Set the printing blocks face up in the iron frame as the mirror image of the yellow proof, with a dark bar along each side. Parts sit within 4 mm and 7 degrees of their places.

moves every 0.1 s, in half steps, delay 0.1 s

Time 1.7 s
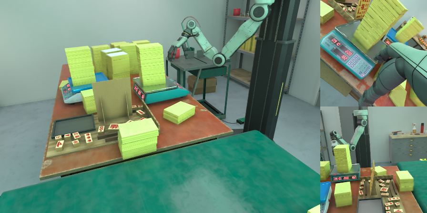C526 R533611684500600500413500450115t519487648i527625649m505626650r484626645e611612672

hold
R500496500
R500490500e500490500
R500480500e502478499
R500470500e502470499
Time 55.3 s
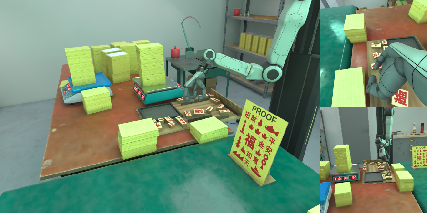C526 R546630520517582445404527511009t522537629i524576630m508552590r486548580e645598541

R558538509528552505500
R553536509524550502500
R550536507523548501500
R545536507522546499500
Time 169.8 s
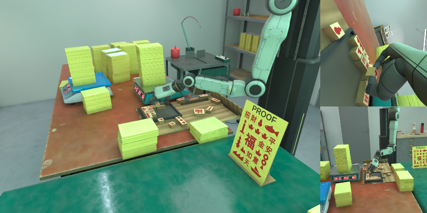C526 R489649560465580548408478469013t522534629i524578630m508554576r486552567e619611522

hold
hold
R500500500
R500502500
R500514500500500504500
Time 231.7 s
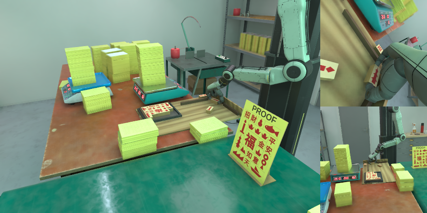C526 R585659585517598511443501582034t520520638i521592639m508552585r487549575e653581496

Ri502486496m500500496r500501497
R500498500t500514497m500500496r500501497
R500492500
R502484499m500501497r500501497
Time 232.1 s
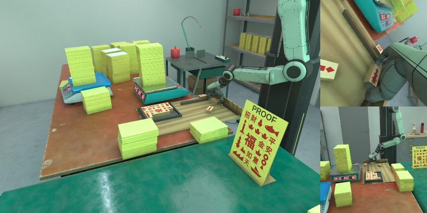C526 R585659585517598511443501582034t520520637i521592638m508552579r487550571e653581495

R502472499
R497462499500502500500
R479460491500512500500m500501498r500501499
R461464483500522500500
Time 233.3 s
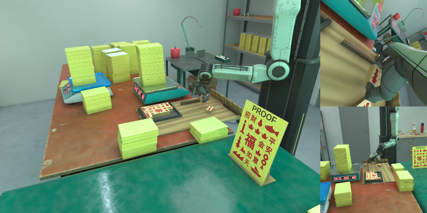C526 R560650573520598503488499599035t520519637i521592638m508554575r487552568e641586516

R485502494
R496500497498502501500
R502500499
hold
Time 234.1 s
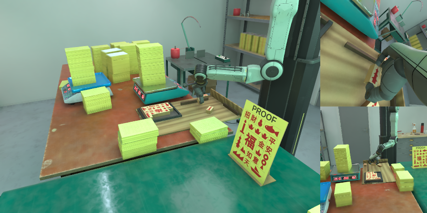C526 R558652572521598500495501600035t520519637i521592638m508554575r487552568e634586518

R498532501498500501500
R500526500
R500516500t502515497
R500508500500500500500
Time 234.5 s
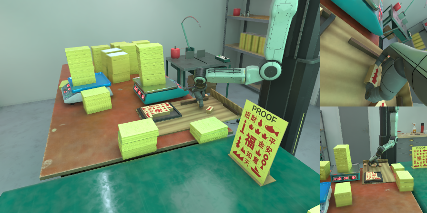C526 R557659572521598498496503600035t520520637i521592638m508554575r487552568e633586518

R500504500t502512498i501489498
Rt500505499i500495499
Rt499500500i500500501
Rt499499501i500500501
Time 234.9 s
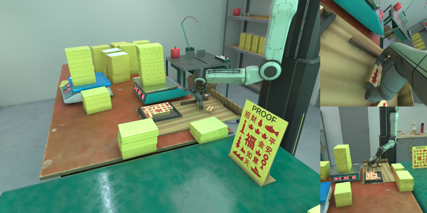C526 R557659572521598498496503600036t520519637i520593638m508554575r487552568e632586519

Rt499499503i500500503
Rt500501502i500500503
Rt500499505i500502505
Rt499497507i500502507
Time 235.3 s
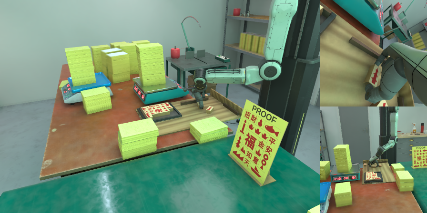C526 R557659572521598498496503600038t519517640i520595641m508554575r487552568e632586518

Rt499498506i500503506
Rt500499502i500502502m500499504r500499503
Ri500504501
R503502501i500504500
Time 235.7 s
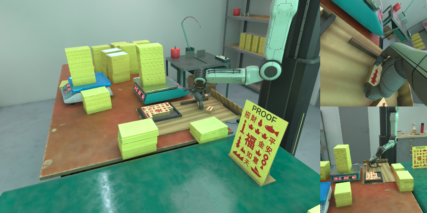C526 R557659572520598499496502600040t519515646i520595647m508553578r487551569e632586518

R503498501t499499500i500505500
R500494500t498499500
R500488500i500501500m500500502r500499502
R500470500t499499500m500499506r500498505
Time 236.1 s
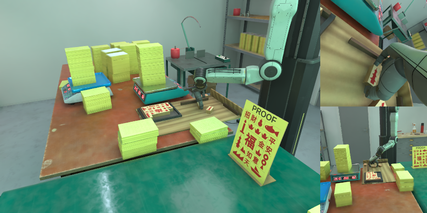C526 R557658572521598498496503600043t518514646i520600647m508553579r487550571e633587518

R500452500m500500507r500499506
R500462500m500500506r500499506
R500486500m500500504
hold
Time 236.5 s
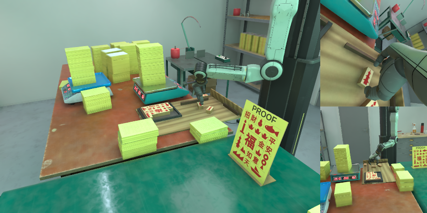C526 R558650572520598498496503600043t517514646i520600647m508552587r487548578e634586518

Rm500500502r500500501
R500500500500498500500t502499500i499499498
R502494499500476504500t503502495i500496492
R502490499498450513500t503506488i501493487
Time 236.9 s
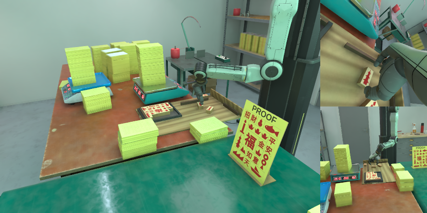C526 R557650572520598499493503600043t518513646i519598646m508552590r487548579e634586518

R506490499497440515500t503509484i503492486
R506492499496440514500t502510488i502491491
R503496498495446512500t501506494i501496496
R503500501495454512500i500497499
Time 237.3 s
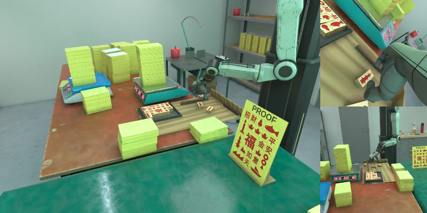C526 R558648572511599502451503587026t522524630i522587630m508552590r487548579e647585512

R501502502494460510500i500497500
R501500502494462510500
R503502501495462507500t500503500
R503502501495462507500i500498500m500500499
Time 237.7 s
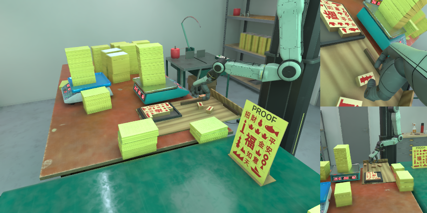C526 R558649572503600500426502567023t522526629i523584630m508552590r487548579e651584505

R501504502492462507500t500501500i500500501m499500500
R500506504492462507500i500499500
R499506503491460505500t500501500i500501500
R501510502490458503500
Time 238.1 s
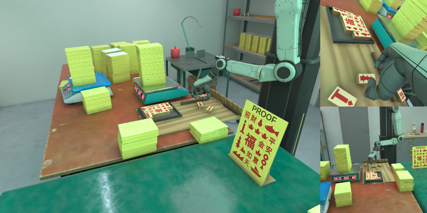C526 R558650572499600495409501542021t522528629i523583630m507552589r487548579e646584503

R499510503490456503500
R499512503489452504500
R499512503490454503500
R499510503491466500500
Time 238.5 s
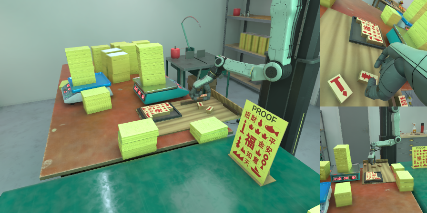C526 R558652572499599488400500508020t522529629i523584630m507552590r487548579e638586510

R501508502495480498500
R502504499497492499500
hold
hold
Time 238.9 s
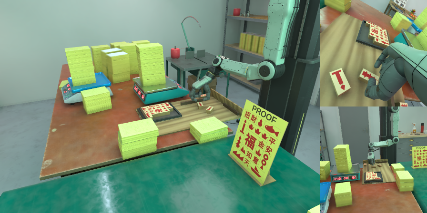C526 R558653572501599484400500495020t522529629i523584630m507552590r487548579e633586516

R500500500
R500504500
R500518500
R500528500
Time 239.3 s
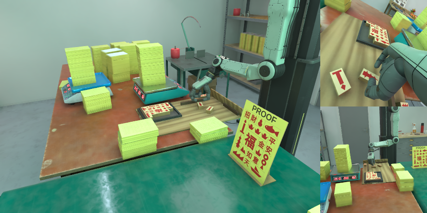C526 R558654572501599484400500495020t522529629i523584630m507552590r487548579e633586516

R500528500
R500522500
R500516500
R500510500
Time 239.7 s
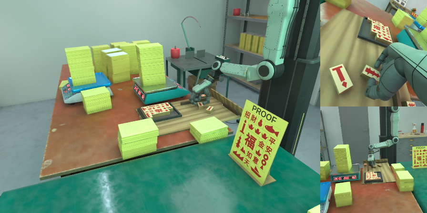C526 R558660572501599484400500496020t522529629i523584630m507552590r487548579e633586517

hold
hold
Rt500502500i500498500
Rt500505500i500495500
hold
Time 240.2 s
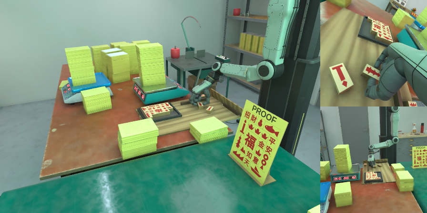C526 R558661572501599484400500496019t522530629i523584630m507552590r487548579e633586517

Ri500495500
Rt500499500i500499500
Rt501501499i501496498m501500499r500500499
Rt501505497i501493496m501500496r500500496
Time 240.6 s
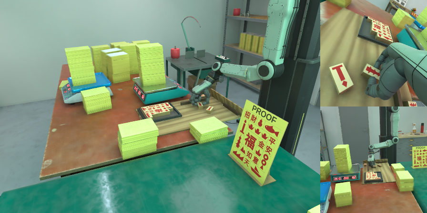C526 R558661572501599484400500496014t522533629i523579631m507552589r487548579e633586517

Rt501508497i502491496
Rm500500496r500500496
Rt501509497i502490497m500500496r500500497
Rm500500496r500500497
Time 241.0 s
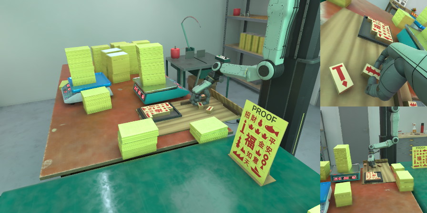C526 R558661572501599484400500496012t523534628i524578630m508552585r487548575e633586517

Rt500509497m500500496r500501497
Rm500500496r500501497
R500498500
R500490500t501509497m500500497r500501497
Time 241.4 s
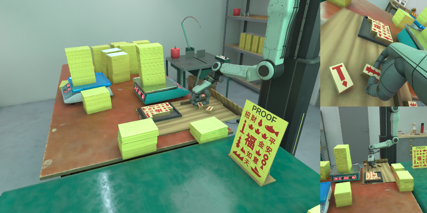C526 R558661572501599484400500496012t522534628i524578631m508552579r487549571e633586517

R500480500
R502470499m500501498r500501498
R494460494500504500500
R472454483499516503500m500501499r500501499
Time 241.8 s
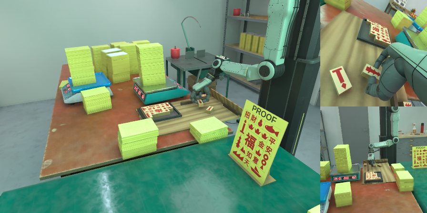C526 R558655572500599484400500496012t522534628i524578631m508553577r487551568e633586516

R452460472500526504500
R439480465501534506500
R436498463502538508500
R436502463502538508500
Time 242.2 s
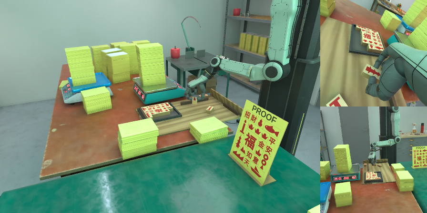C526 R546649566494599486402497518012t522534628i524578631m508554576r487551567e638586512

R442502466502534508500
R450502473502528508500
R456504474501526506500
R456504474503526505500
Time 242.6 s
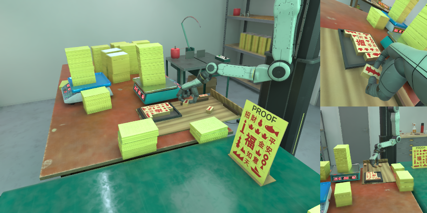C526 R534649559487599489409492541012t522534628i524578631m508554576r487551567e642586511

R455502473503526505500
R455500473503524505500
R456500474503524505500
R457502476503524505500
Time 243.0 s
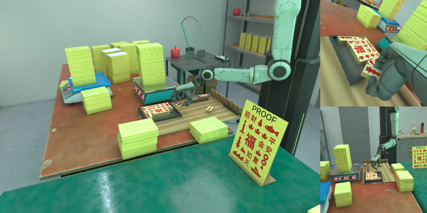C526 R524650554482598495419488557012t522534628i524578631m508554576r487551567e642586515

R459502475503524505500
R456502474503526505500
R450502473503528505500
R446502469502530503500
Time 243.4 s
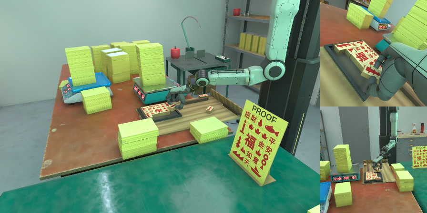C526 R514650548478598501432484572012t522534628i524578631m508554576r487551567e636586518

R442500466504532503500
R442500466505532504500
R442502466505532504500
R443502468505532502500
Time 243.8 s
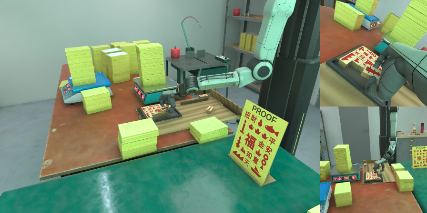C526 R501651541476597510452479585012t522534628i524578631m508554576r487551567e619586518

R456500474503524501500
R472500483503516501500
R489500492
R496498497
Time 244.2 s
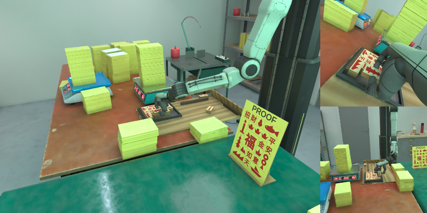C526 R492651537477596517467476591012t522534628i524578631m508554576r487551567e602582514

hold
hold
R498514501499502503500
R498526501500504504500
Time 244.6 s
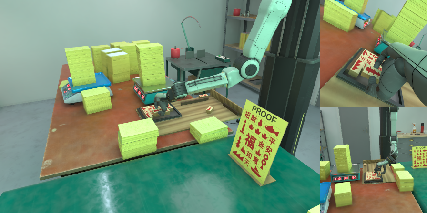C526 R492651537477596517467476591012t522534628i524578631m508554576r487551567e601582514

R498526501
R500520500
R500516500
R500512500
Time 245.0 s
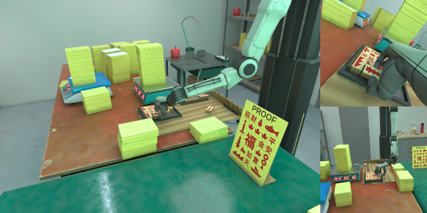C526 R492657537476595517469475592012t522534628i524578631m508554576r487551567e599581513

R497508504
R494502506
R492500507
R494500506
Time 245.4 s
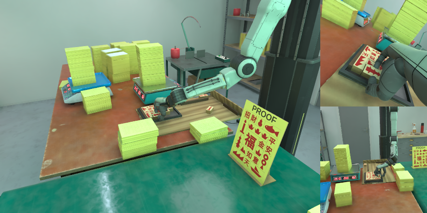C526 R491658538476595517469475592012t522534628i524578631m508554576r487551567e597581513

hold
R499500498t502507498i501492497
Rt500502499i500497499
Rt500499500i500501500
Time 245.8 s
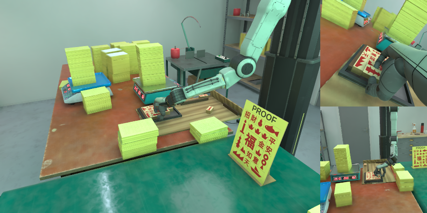C526 R490658538476595517469475592013t523534629i524578631m508554576r487551567e597580514

hold
Rt500499500i500501500
Rt500499500
Rt500497500i500502500
Rt500497500i500503500
hold
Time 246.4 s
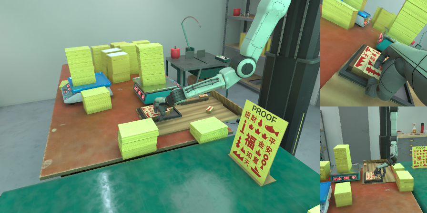C526 R490658538476595517469475592016t522532629i524580631m508554576r487551567e597580513

Rt500500499i500502500
Rt500501500
R500496500t500501500
R500490500i500499500
R500480500m500499505r500498504
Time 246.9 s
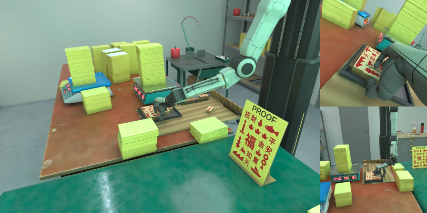C526 R490658538476595517469475592019t522530629i524583631m508554576r487551567e597580513

R500474500i499500500m500498508r500497507
R500482500i499500500m500498509r500497508
R500494500m500500507r500499507
Rm500501505r500500505
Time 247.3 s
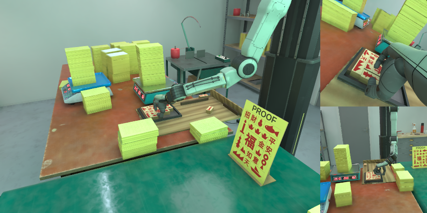C526 R490654538476596517469476592017t522531628i523582630m508551584r487548574e598581514

R500500500
R506500503t500498500i500502500m500500502
R534500515497492499500r500500501
R562500529495482498500i500501500
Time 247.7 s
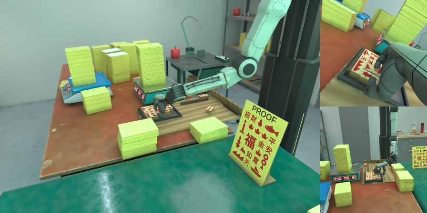C526 R491654538476596517469475592018t522531628i523582630m508552589r487548579e599581514

R582500536492478498500
R594498537491476496500
R597500535493474495500
R598502532493474495500
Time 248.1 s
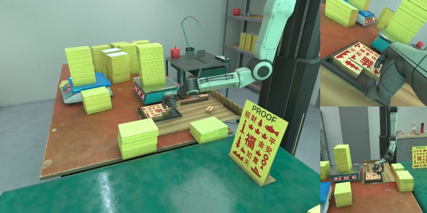C526 R508653545477597508454482587020t522529628i523583630m508552589r487548580e623586518

R602502530493474495500
R599500525495476496500
R587498520495480496500
R578500516496480493500
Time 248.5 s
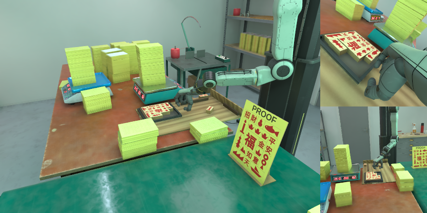C526 R530653551480598498437488577020t522529628i523583630m508552589r487548580e647585516

R575502515497482495500
R571502513497482495500
R569500509497482495500
R568500507497484495500
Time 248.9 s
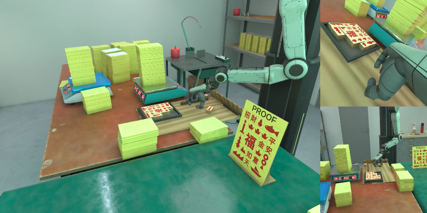C526 R547653554484598492426493567020t522529628i523583630m508552589r487548580e658582506

R568502507497484495500
R567500506497484495500
R566500504496484493500
R549500502497488495500
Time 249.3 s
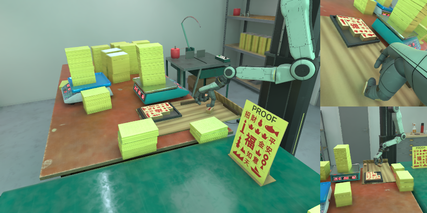C526 R563653555488599488418497558020t522529628i523583630m508552589r487548580e660579494

R532502500500492496500
R516502500501496497500
hold
R500500500
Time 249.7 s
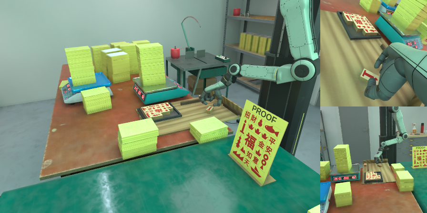C526 R571653556492599487415500552020t522529628i523583630m508552589r487548580e658578487

hold
hold
R500512500
R498526501
R498530501
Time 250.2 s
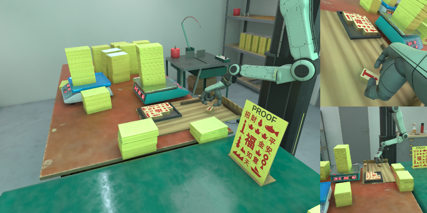C526 R571654556492599487415500552020t522529628i523583630m508552589r487548580e657578488

R498524501
R500518500
R500510500
R500506500500498500500
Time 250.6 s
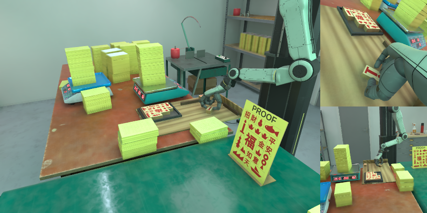C526 R570660556492599486415500552020t522529628i523583630m508552589r487548580e656579489

hold
hold
Rt500501500i500499500
Rt500505500i501495500
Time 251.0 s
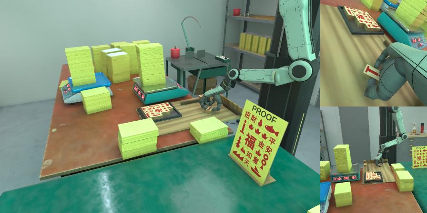C526 R570661556492599486414500551020t522529628i523583630m508552589r487548580e656579489

hold
Ri501495500
Rt500497500i499500500
Rt500501499i500497498m500500499r500500499
